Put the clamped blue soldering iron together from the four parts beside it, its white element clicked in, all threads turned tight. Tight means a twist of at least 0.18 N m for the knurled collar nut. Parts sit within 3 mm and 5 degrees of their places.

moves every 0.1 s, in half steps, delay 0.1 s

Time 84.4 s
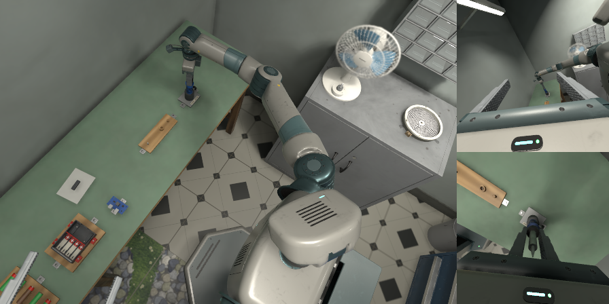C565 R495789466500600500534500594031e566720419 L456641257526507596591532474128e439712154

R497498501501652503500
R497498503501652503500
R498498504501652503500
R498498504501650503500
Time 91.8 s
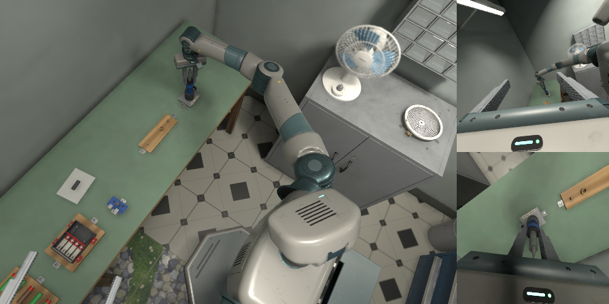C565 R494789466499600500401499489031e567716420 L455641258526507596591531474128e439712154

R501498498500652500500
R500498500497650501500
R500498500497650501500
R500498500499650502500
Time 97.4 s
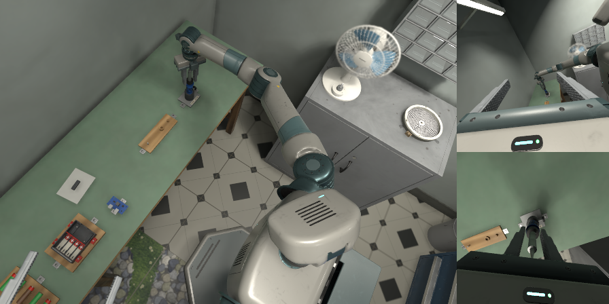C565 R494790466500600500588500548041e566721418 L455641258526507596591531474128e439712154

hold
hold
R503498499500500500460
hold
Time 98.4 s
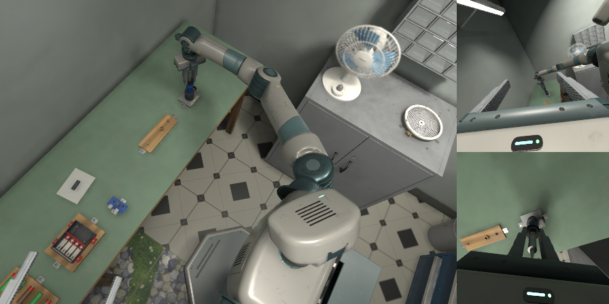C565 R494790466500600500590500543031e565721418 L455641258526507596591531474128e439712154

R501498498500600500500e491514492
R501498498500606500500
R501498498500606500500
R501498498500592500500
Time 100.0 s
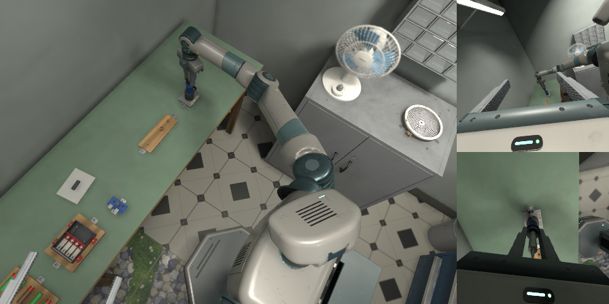C565 R495790466500600500561500421031e564725417 L455641258526507596591531474128e439712154

hold
R500498500501522503500
R500498500501540503500
R500498500501540503500
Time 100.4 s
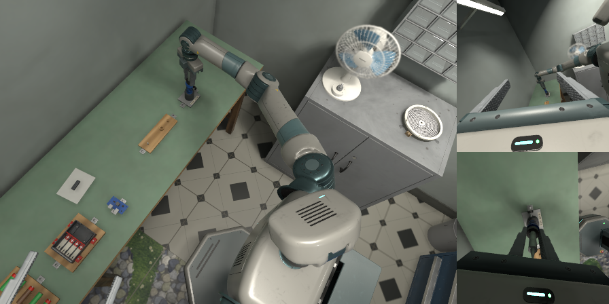C565 R494790466500600500555500416031e564725417 L455641258526507596591531474128e439712154

hold
hold
R500498500500506500500
hold
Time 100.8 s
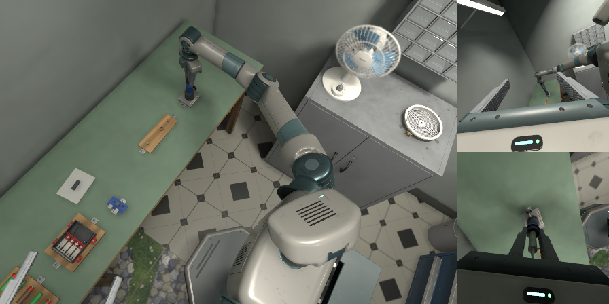C565 R494790466500600500546500411031e564726417 L456641258526507596591531474128e439712154

hold
hold
R500498500500502500524
hold
hold
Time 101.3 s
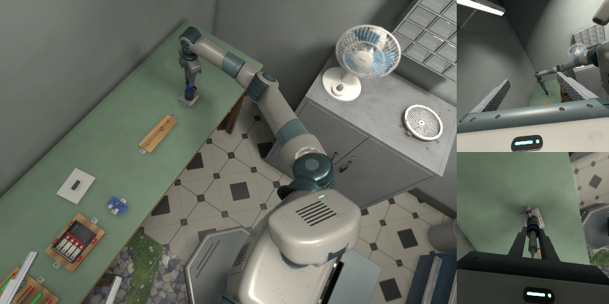C565 R494790466500600500545500411055e564726416 L455641258526507596591531474128e439712154

hold
R504496500
R504484500
R503468499
R503440499
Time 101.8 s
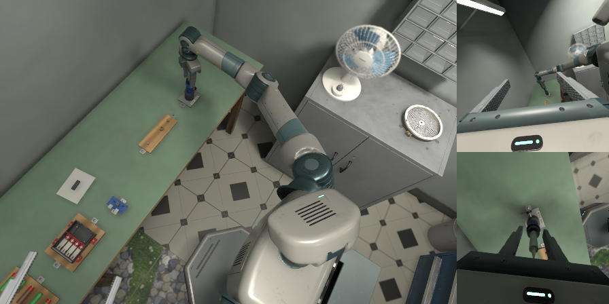C565 R494789466500600500545500411055e564725417 L455641258526507596591531474128e439712154

R503414499
R503394499
R503384497
R505382493
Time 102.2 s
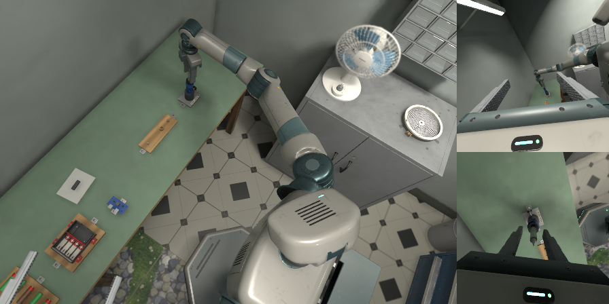C565 R494774466500600500545500411055e565719419 L455641258526507596591531474128e439712154

R511382485
R522390468e530452515
R533402449e552448520
R545424430500500500500e578452520
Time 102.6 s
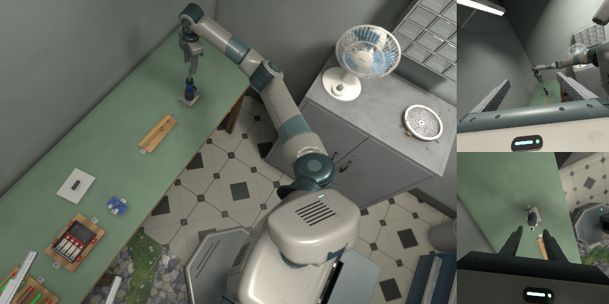C565 R496758464500600501545501411055e569711421 L455641258526507596591531474128e439712154

R552446420e584456518
R549468425e577464513
R539484440e553478508
R523494462e529486504
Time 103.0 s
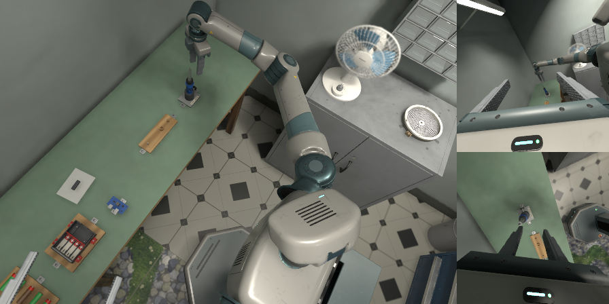C565 R504750452499600502545502411055e582705424 L456641257526507596591532474128e439712154

R511498479
hold
hold
hold
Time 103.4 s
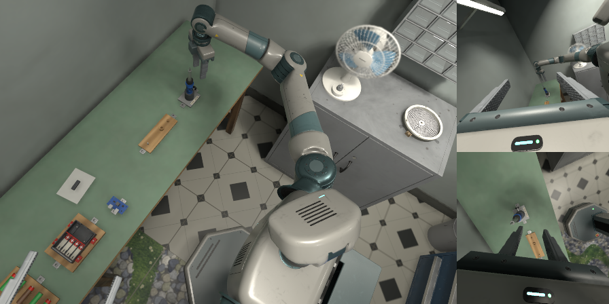C565 R505750449500600501545501411055e584704424 L455641258526507596591531474128e439712154

hold
hold
hold
hold
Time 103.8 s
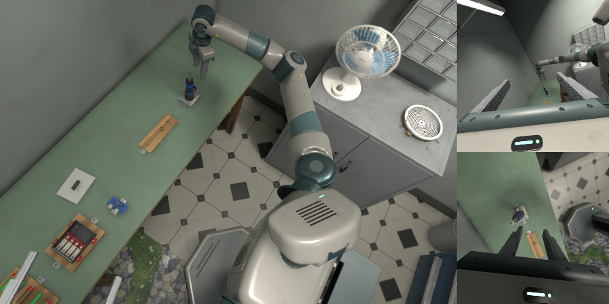C565 R505749449500600500545501411055e584704424 L455641258526507596591531474128e439712154

hold
hold
hold
hold
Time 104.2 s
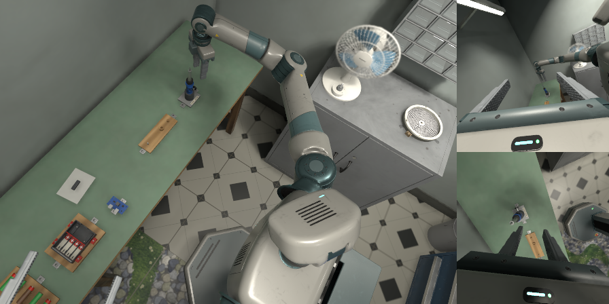C565 R505750449500600500545501411055e584704424 L455641258526507596591531474128e439712154

done
